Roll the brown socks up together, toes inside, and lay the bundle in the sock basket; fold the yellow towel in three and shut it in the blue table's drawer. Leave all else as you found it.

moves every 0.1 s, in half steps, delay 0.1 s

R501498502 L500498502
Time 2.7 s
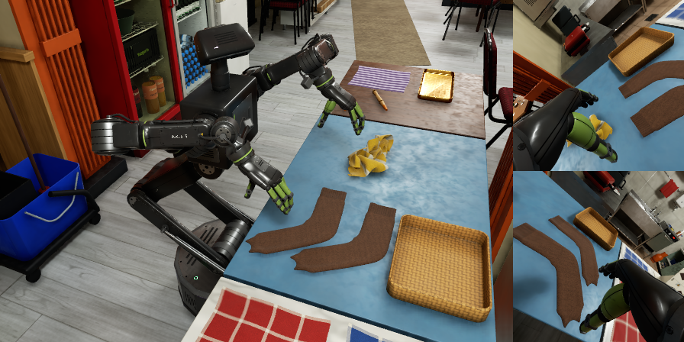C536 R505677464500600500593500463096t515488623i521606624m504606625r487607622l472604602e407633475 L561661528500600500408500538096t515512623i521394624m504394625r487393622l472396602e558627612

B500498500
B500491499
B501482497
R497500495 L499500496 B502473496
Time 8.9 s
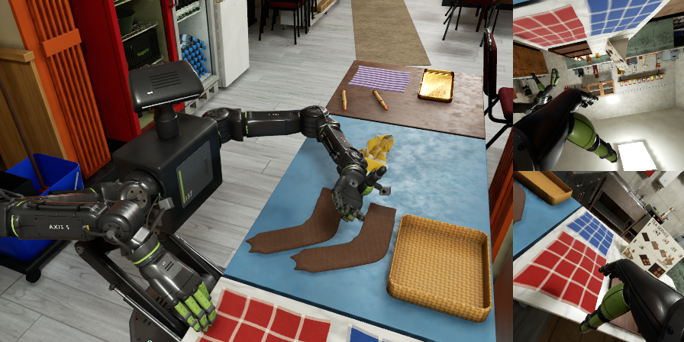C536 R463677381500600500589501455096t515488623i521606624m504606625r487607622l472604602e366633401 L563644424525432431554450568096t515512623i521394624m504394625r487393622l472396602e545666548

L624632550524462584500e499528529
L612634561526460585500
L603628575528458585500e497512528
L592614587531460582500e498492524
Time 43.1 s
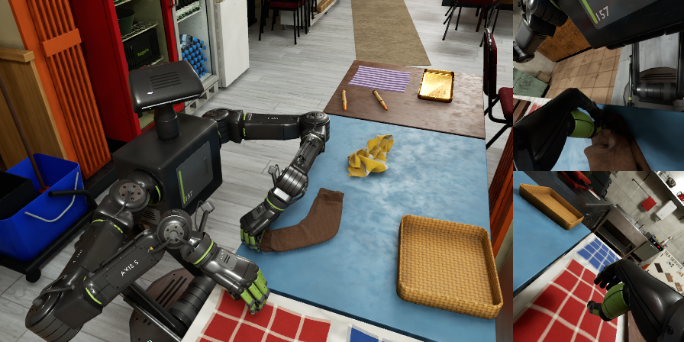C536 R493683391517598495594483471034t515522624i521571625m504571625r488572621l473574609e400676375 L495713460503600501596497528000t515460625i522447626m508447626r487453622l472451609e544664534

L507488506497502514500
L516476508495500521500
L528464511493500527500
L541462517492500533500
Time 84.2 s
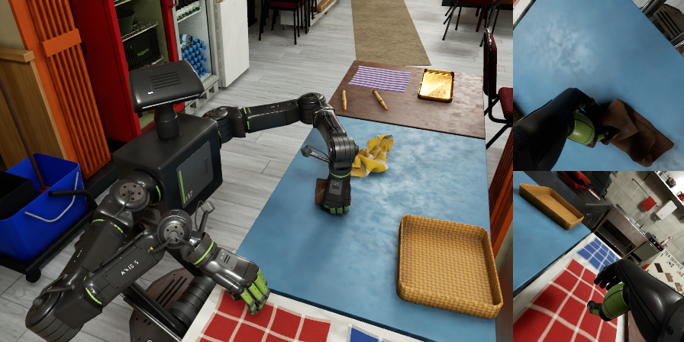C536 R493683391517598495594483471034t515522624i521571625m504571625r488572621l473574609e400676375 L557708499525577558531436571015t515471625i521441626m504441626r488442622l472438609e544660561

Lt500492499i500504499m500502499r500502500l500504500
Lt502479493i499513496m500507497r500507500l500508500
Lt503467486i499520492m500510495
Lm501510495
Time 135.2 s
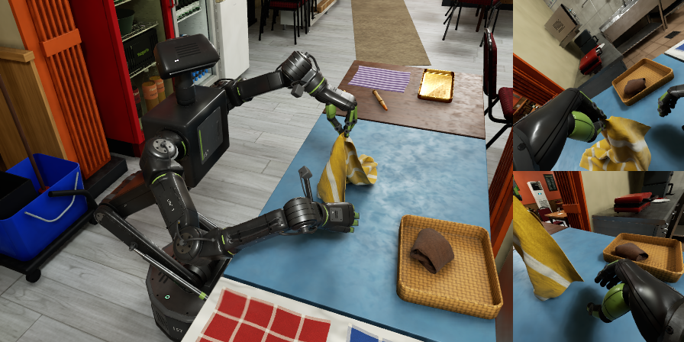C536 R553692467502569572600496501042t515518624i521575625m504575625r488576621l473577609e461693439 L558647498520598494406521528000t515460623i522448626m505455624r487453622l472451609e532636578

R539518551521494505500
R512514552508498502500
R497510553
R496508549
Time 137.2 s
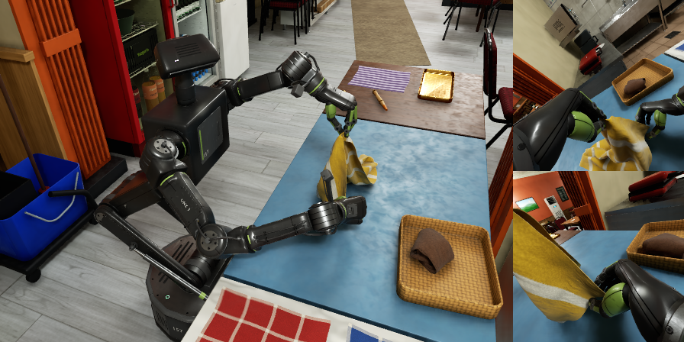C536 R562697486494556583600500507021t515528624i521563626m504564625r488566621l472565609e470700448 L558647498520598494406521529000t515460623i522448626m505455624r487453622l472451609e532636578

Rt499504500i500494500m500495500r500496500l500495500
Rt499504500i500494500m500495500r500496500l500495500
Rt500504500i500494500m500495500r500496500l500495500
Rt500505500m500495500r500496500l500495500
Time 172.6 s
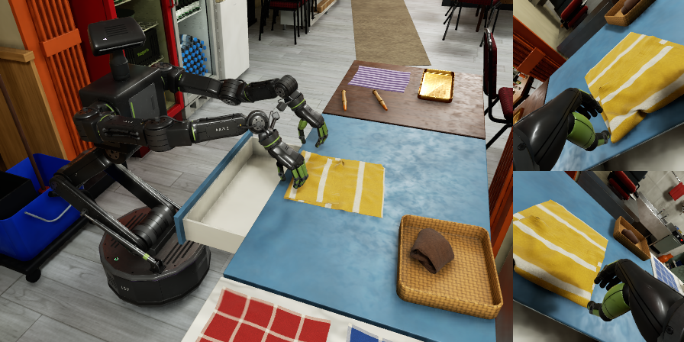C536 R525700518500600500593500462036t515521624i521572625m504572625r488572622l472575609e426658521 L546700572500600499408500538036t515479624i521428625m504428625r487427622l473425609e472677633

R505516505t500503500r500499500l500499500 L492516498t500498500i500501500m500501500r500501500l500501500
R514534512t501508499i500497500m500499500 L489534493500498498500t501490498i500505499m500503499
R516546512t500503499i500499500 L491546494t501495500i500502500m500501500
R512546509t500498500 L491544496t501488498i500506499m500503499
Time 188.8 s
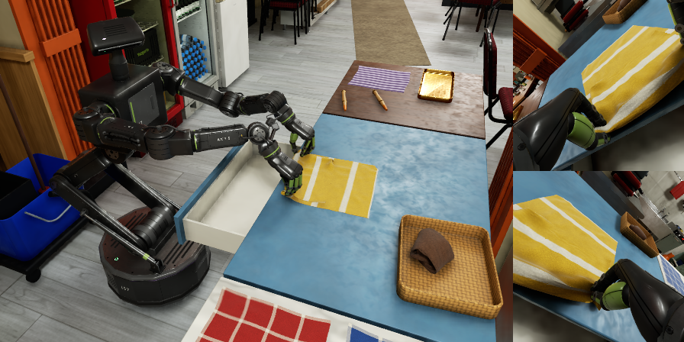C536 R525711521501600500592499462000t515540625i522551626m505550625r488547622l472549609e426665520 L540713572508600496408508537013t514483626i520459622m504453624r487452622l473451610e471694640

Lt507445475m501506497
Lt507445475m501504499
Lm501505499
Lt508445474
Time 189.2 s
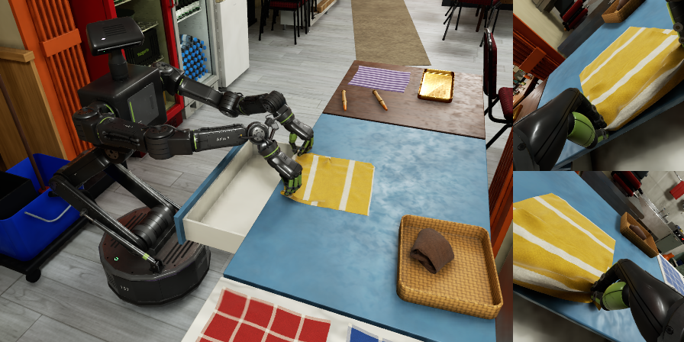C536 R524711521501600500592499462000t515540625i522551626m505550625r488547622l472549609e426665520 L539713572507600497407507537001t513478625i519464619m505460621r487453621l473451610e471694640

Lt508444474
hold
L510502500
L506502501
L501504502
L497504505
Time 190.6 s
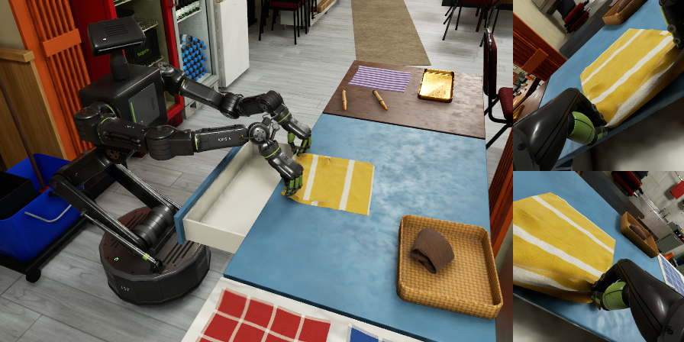C536 R525711521501600500592499462000t515540625i522551626m505550625r488547622l472549609e426665520 L537713573509600496408510537000t514473625i520460621m504458622r487453621l473451610e471697643

R488472505499500496500 L506472500
R486462507498500493500 L509456496
R484456506496500493500 L512450495502500500500
R484456506498498493500 L510452494
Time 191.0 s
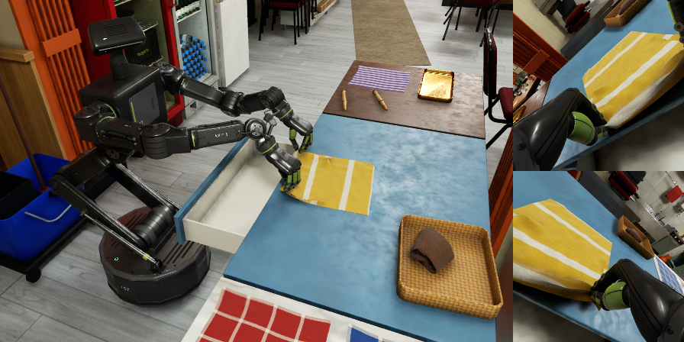C536 R523706522504600498592496462000t515540625i522551626m505549625r488547622l472549609e423661516 L539708573508600496408509537000t514473625i520460622m504458622r487453621l473451610e471693641

R488466505499498496500 L507462498
R491478504499500498500 L504476499
L502488500
R498494501
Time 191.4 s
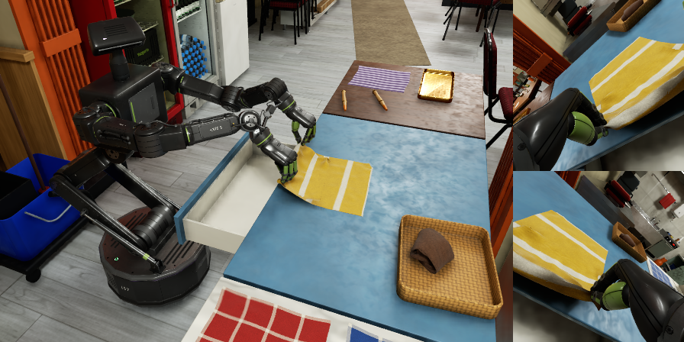C536 R521699523508600497592492462000t515540625i522551626m505549625r488547622l472549609e420658513 L541700572508600497408508537000t514473625i520460622m504458622r487453621l473451610e472686638

hold
hold
hold
R495484503499500496500 L496482501499500498500
R491466504498500491500 L494464500498502493500
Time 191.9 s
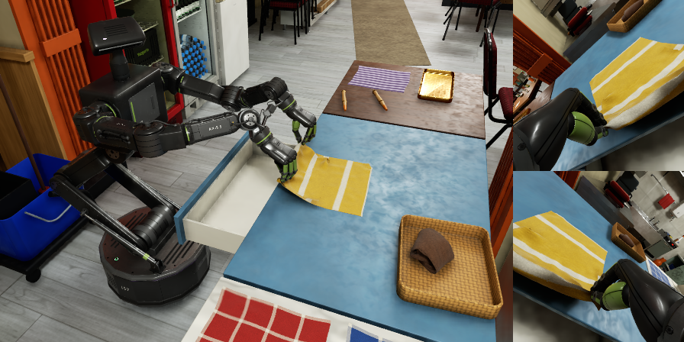C536 R521699523508600497592491462000t515540625i522551626m505549625r488547622l472549609e420658513 L541700572508600497408508537000t514473625i520460622m504458622r487453621l473451610e472686638

R484442504495500488500 L489436501495502486500
R481422503494500484500e474464481 L487414501492500483500
R478408505492500482500e471456483 L485400500490500481500
R476406506490500481500e471460484 L483398502492500482500
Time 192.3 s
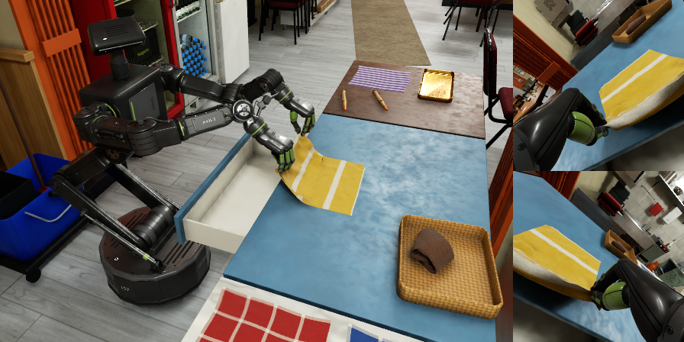C536 R519688523517598494591482463000t515540625i522551626m505549625r488547622l472549609e416653509 L540687572516598493409518538000t514473625i520459622m504458622r487453621l473451610e473684639

R476404506490500481500e472464487 L483396504492500482500
R475404508492500482500e474466489 L481398503492500482500
R473402510494500482500e475464492 L475398508492500483500
R470402513496500484500e476464496 L470400511493500486500
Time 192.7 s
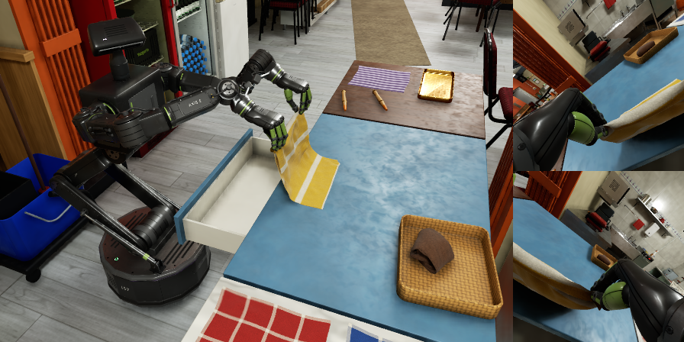C536 R515670523529595488588468464000t515540625i522551626m505549625r488547622l472549609e409644505 L537668572529595488412531536000t514472625i520459622m504458622r487453621l473451610e474676640

R467400515495500488500e479460503 L468402513495500486500
R467400516495500488500 L468404513495500486500
R467402515495500488500 L469406515495500488500
R470414513495500488500 L470412513495500488500e497452503
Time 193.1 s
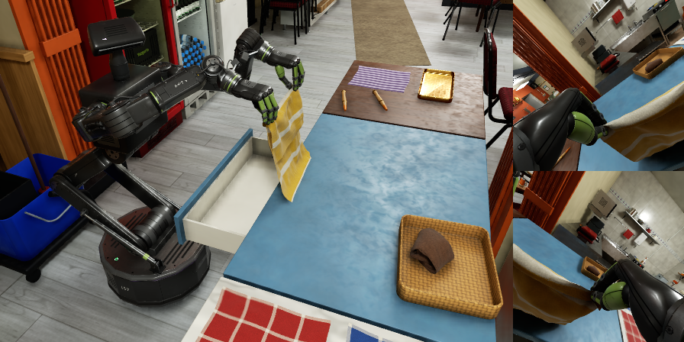C536 R508646526541590484583456466000t515540625i522551626m505549625r488547622l472549609e404636505 L531644574540590484417543534000t514472625i520459622m504458622r487453621l473451610e475667640

R477434511496500491500 L477434511496500491500e499456512
R486456507497500495500 L486458507497500495500e500466516
R495478505 L495480505499500498500
hold
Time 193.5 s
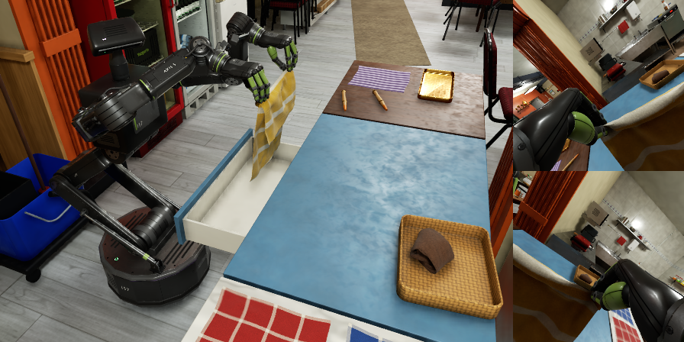C536 R503631528546587481580450467000t515540625i522551626m505549625r488547622l472549609e401630506 L526630576546587481420550533000t514472625i520459622m504458622r487453621l473451610e474658642

R498498501
R498498501
hold
L498496501
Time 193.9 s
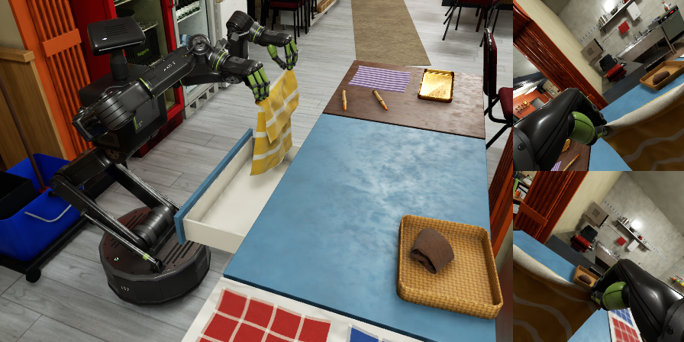C536 R503630528546587481580450467000t515540625i522551626m505549625r488547622l472549609e401630506 L526629576546587481420550533000t514472625i520459622m504458622r487453621l473451610e474657642

hold
hold
L498498501
hold
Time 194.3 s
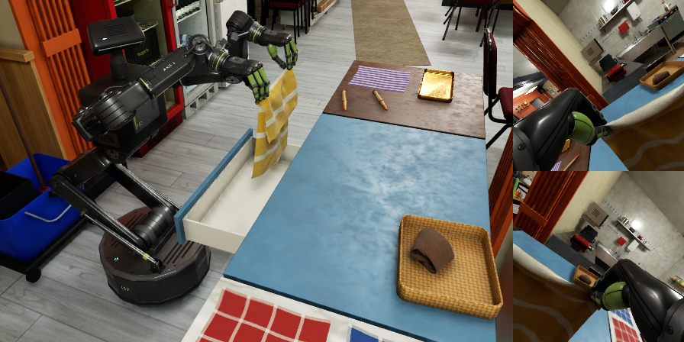C536 R503631528546587481580450467000t515540625i522551626m505549625r488547622l472549609e401630506 L526629576546587481420550533000t514472625i520459622m504458622r487453621l473451610e474657642

hold
hold
hold
hold
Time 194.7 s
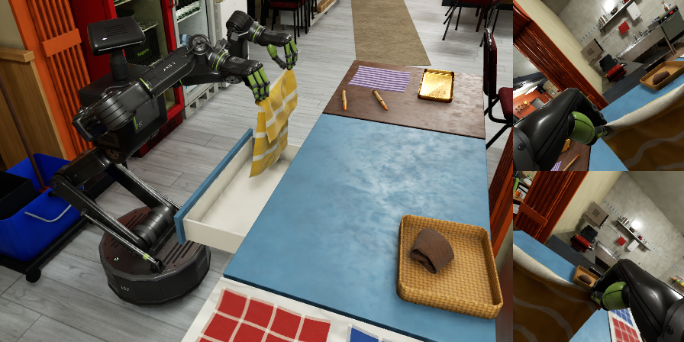C536 R503631528546587481580450467000t515540625i522551626m505549625r488547622l472549609e401630506 L526629576546587481420550533000t514472625i520459622m504458622r487453621l473451610e474657642

hold
hold
hold
hold
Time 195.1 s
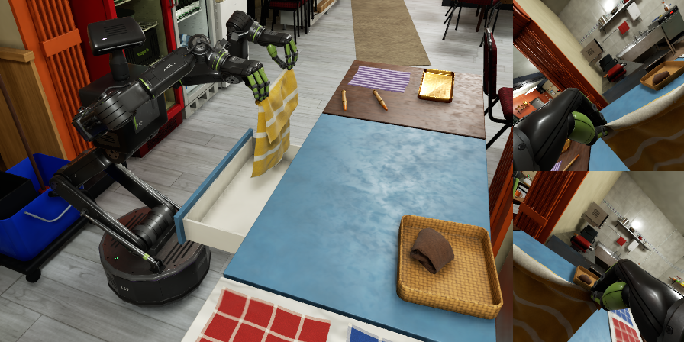C536 R503631528546587481580450467000t515540625i522551626m505549625r488547622l472549609e401630506 L526629576546587481420550533000t514472625i520459622m504458622r487453621l473451610e474657642

hold
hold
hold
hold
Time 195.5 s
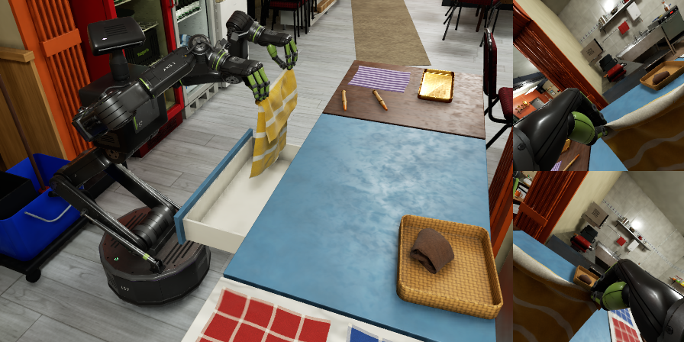C536 R503631528546587481580450467000t515540625i522551626m505549625r488547622l472549609e401630506 L526629576546587481420550533000t514472625i520459622m504458622r487453621l473451610e474657642

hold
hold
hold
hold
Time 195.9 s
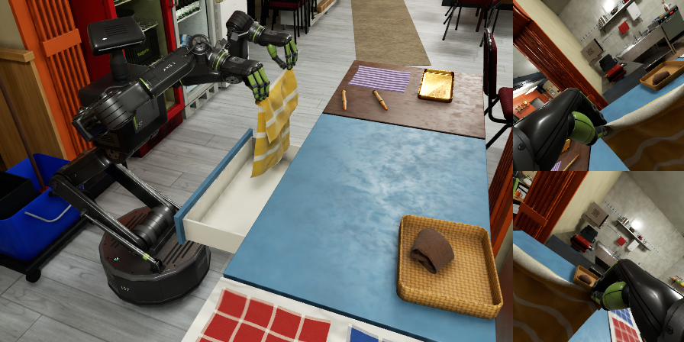C536 R503631528546587481580450467000t515540625i522551626m505549625r488547622l472549609e401630506 L526629576546587481420550533000t514472625i520459622m504458622r487453621l473451610e474657642

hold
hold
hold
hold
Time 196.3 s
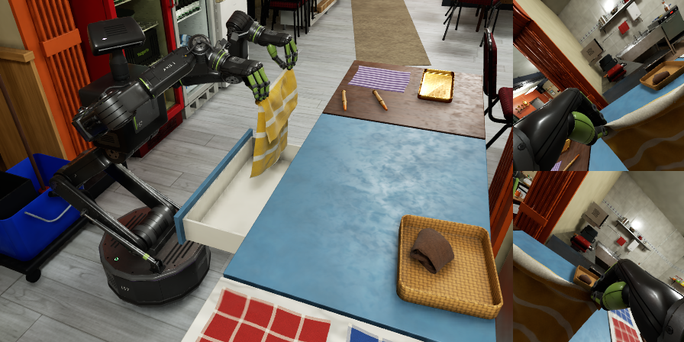C536 R503631528546587481580450467000t515540625i522551626m505549625r488547622l472549609e401630506 L526629576546587481420550533000t514472625i520459622m504458622r487453621l473451610e474657642

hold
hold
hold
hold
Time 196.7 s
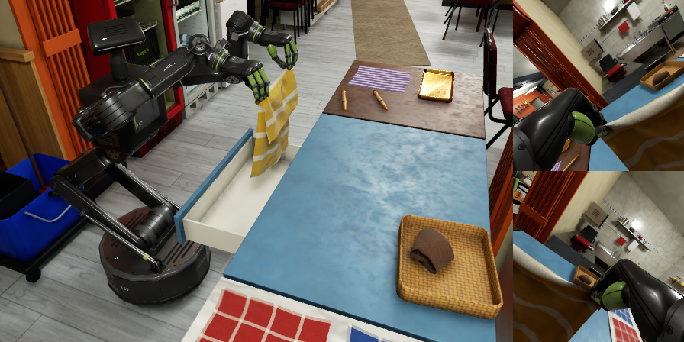C536 R503631528546587481580450467000t515540625i522551626m505549625r488547622l472549609e401630506 L526629576546587481420550533000t514472625i520459622m504458622r487453621l473451610e474657642

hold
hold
R498512501 L498512501501500502500
R495530503501500502500 L495530503
R495558503504500507500 L495556503502500507500e509526523
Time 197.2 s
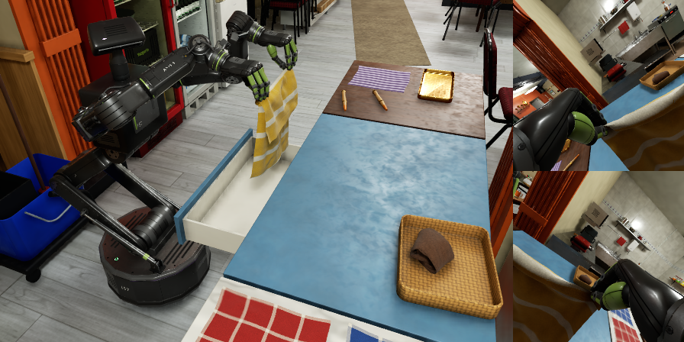C536 R503631528546587481580450467000t515540625i522551626m505549625r488547622l472549609e401630506 L526629576546587481420550533000t514472625i520459622m504457622r487453621l473451610e474658642

R495580503505500512500e500526484 L495578503503500511500e511534532
R493596504505500514500e501530482 L495592505505500514500
R491598504505500514500e502532482 L491596504507502514500
R486598507506500516500e502534484 L484596504508502517500
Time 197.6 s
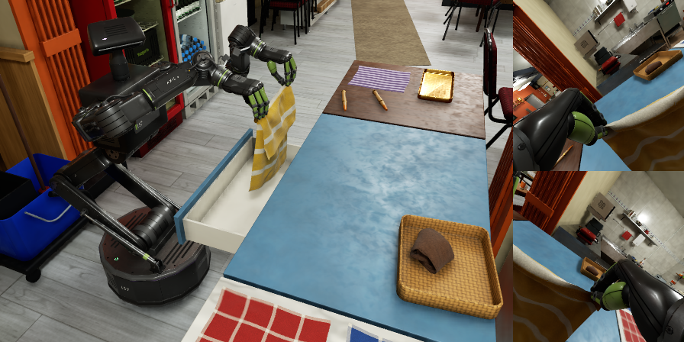C536 R502648529540590484584457466000t515540625i522551626m505549625r488547622l472549609e401636502 L525646576539590484416543534000t514472625i520459622m504458622r487453621l473451610e476666647

R477594511508500518500e501532486 L477592509508500518500
R465588516509500521500e498528485 L465588516509500521500
R453582521509500523500e495524486 L453582521511500523500
R442576525509500523500e491520485 L444576525509500523500
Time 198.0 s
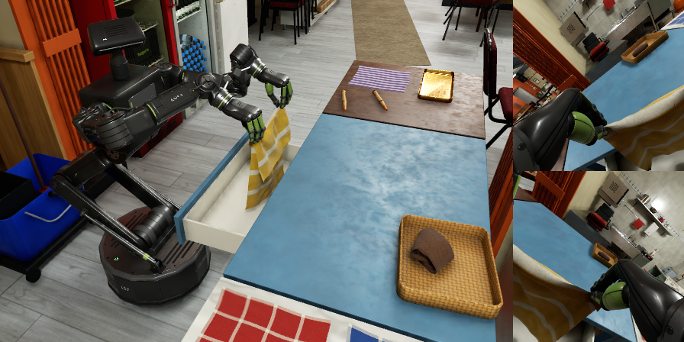C536 R497670531527596489589471464000t515540625i522551626m505550625r488547622l472549609e401643499 L520667578527596489412529537000t514472625i520459622m504458622r487453621l473451610e477678651

R437572528511500523500e489520485 L437572528509500523500
R435570529511500521500e489520485 L435568529509500523500e500520533
R435572529509500521500e491522487 L435570529511500523500e502502548
R435570529509500523500e495522488 L435570529511500521500e505490553
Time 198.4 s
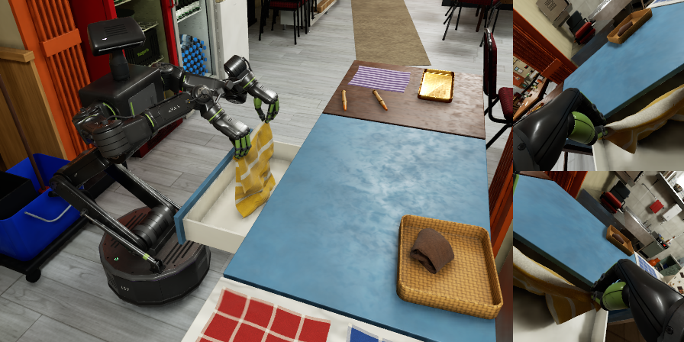C536 R483687536511599496592489462000t515540624i522551626m505550625r488547622l472549609e398647495 L506684584510599495408511538000t514472625i520459622m504457622r487453621l473451610e476686656

R435570529509500523500e496522491 L435570527509500523500e502488550
R434572531509500523500e496524491 L435570527509500523500e500486548
R437572530509500523500e498526491 L437572528509500523500e499484545
R442572527511500521500e500528494 L442570527509500523500e498486539
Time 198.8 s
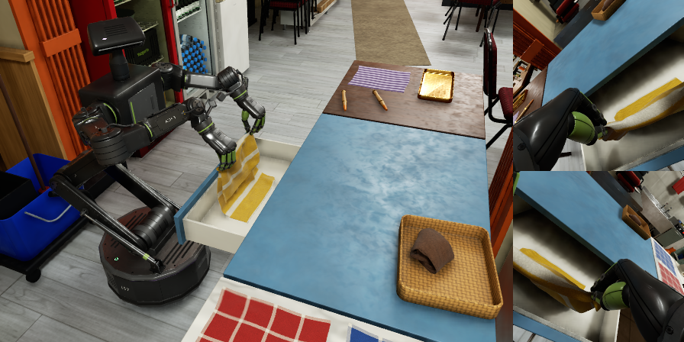C536 R468703543494600502592506462000t515540624i522551626m505550625r488547622l472549609e397652493 L491700590494600502408494538000t514472625i520458622m504457623r487453621l473451610e476684667

R453568521510500519500 L453568521507500520500e496502526
R482564506506500518500 L483566508505500514500
R517558492505500514500 L518560492502500507500
R550552480504500507500 L553556478500500500500
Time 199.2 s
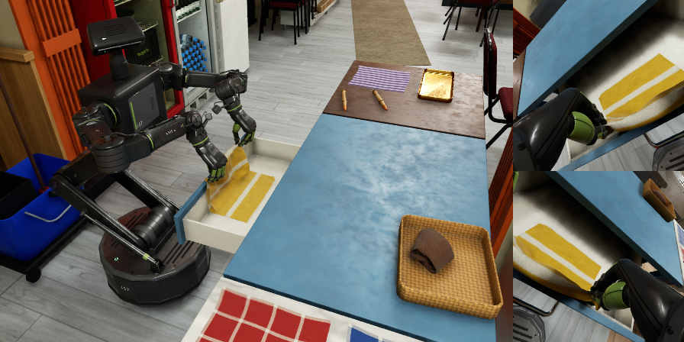C536 R459718546480598508590522463000t515541624i522551626m505550625r488547622l472549609e397658492 L482715594480598508410479538000t514471625i520458622m504457623r487453621l473451610e475684674

R569548470i496472485 L572552469499500496500
R577546466 L580550469496500491500
R579546466499498498500 L580548469495500486500
R576544468497500495500e538524528 L576548470493500486500
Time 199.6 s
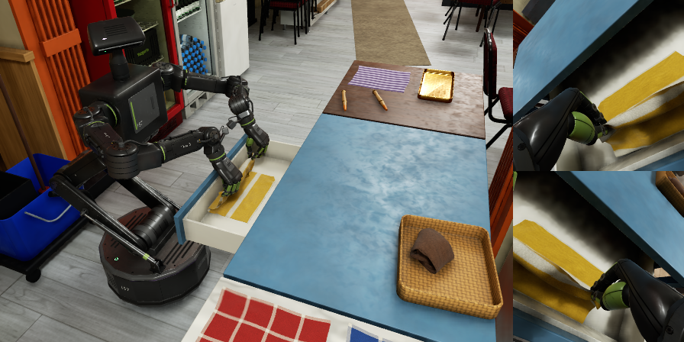C536 R472729541476596511589527463000t515541624i522551626m505550625r488547622l472549609e404665495 L496728588482598507409481538000t514471625i520458622m504457623r487453621l473451610e474689670

R572542469496500493500e534520527 L571546470493500486500
R561536472496500491500 L560540476494500484500
R551530478496500491500 L549534479492500482500
R542526482496500491500 L537530485492500482500
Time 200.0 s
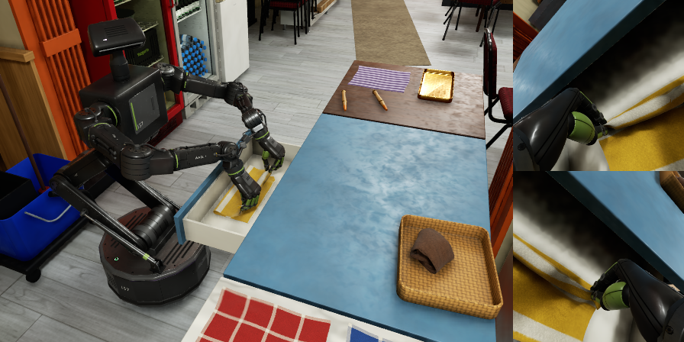C536 R488739535479597509590523463000t515541624i522551626m505550625r488547622l472549609e411671501 L512738582491600503408491538000t514471625i520458622m504457623r487453621l473451610e474694665

R534524486496500493500 L530526487494500482500
R523516489498500493500 L521518491495500486500
R514510493 L512512495496500491500
R507502498 L504504499
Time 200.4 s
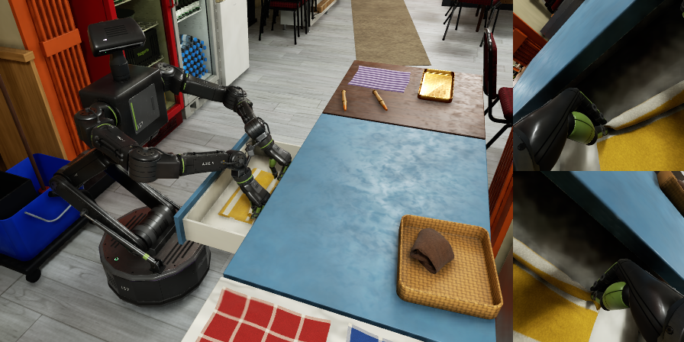C536 R496745531483598507591518463000t515541624i522551626m505550625r488547622l472549609e414675504 L519744578503600499408503538000t514471625i520458622m504457623r487453621l473451610e473698663

hold
L500498500
hold
hold
hold
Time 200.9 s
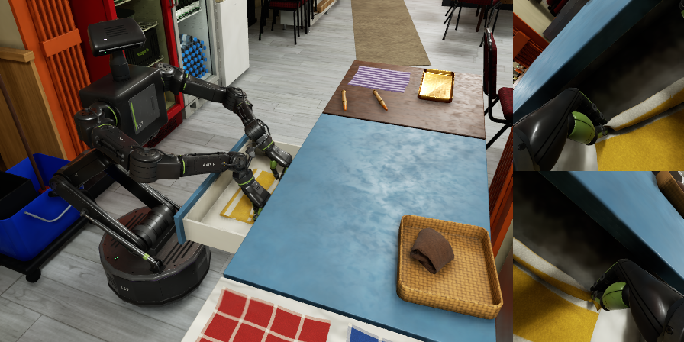C536 R497745531484599507591517463000t515541624i522551626m505550625r488547622l472549609e414675504 L520745578505600498408505538000t514471625i520458622m504457623r487453621l473451610e472699663

Rt506541475i496473486m500488494r500501500 Lt507452475
Rt503528486i498485493m500496497r499507501l499506501 Lt505464484i499506496m500498499r500494501l499495500
R500498500t500502497i499504499m499510500r499516501l499515501 Lt502487496i501483504m499484502r499486501l498484501
R500498500499500498500t499485500i499516500m498515500r500518500l500518500 Lt501503499i501472504m500480502r500477502l498480500
R500498500t498482500i496516499m499515500l501518499 L500496500t501510500i500478501m501478501r500483500l500483500
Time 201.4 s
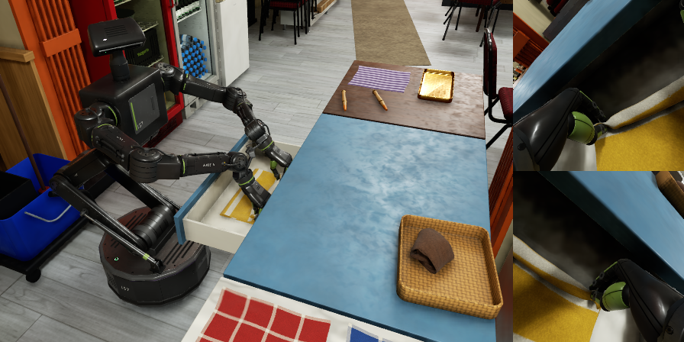C536 R497745531484599507591517463000t516541623i524554626m505555625r487557623l471559610e414675505 L520746578505600498408505538002t515464623i522448625m503447624r487444622l471441610e472699663

Rt499482501i498516499m499513500r501509499l501509499 L500496500498500500500i499485499m501486501r501491499l501492499
R500498498t500493500i499507499m499506500r500505500l501505499 Lt500506501i499495500m500493501r501497498l502496499
R500496498i500502500 Li500499500
R500492500499500498500 L500492500m500501500r500499500
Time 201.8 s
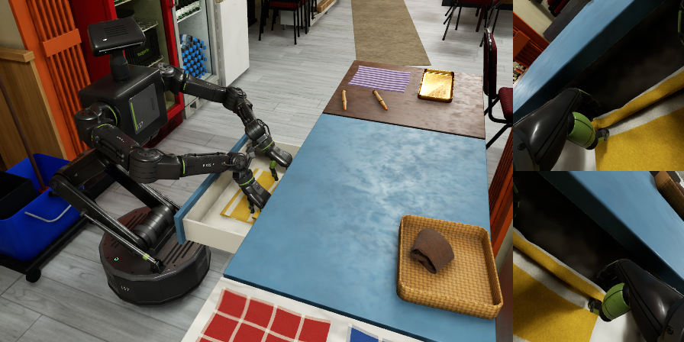C536 R498745530485599506591516462031t515523624i521570625m504569625r487569622l472571609e414675504 L520745578505600497408506538032t515476624i521429626m504430625r488430621l472429609e472699663

R500484502r500501500 L500484500
R498474501497500495500 L498472501
R498464501498500493500 L495466503
R498460501498500493500 L495462503499500498500
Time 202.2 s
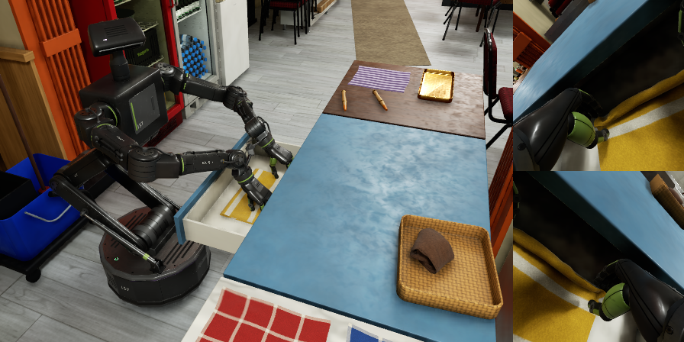C536 R498742530488599505592513462031t515524624i521569625m504569625r487570622l472572609e414674504 L520741578505600497408506538030t515476625i521431625m504431625r488430622l473428609e473697663

R498462501497500495500e495476495 L495462503
R498472501497500495500 L498470501
R498480501 L498480501
R498490500
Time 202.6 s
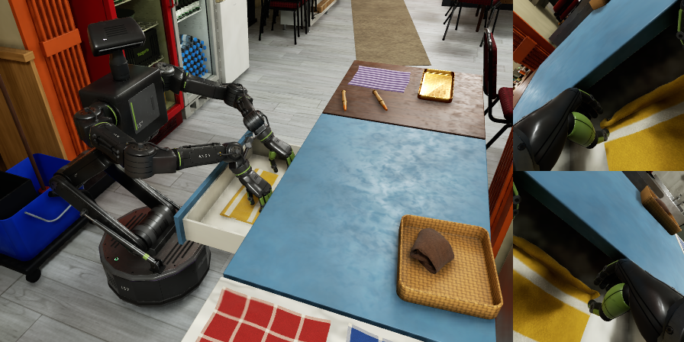C536 R498735531492600503592508462031t515524624i521569625m504569625r487570622l472572609e412670502 L520735578506600497408507538030t515476625i521431625m504431625r488430622l473428609e473695664

L498494500
Lm500499500
hold
Rm501500501
hold
Lm500498500
hold
Lm500498501
hold
Lm500498501
Lm500498500
R498498501499500498500t500504500i500496500m499494499r500494500l500495500 L498498501500500498500t500494500i500504500m500506500r500505500l500505500
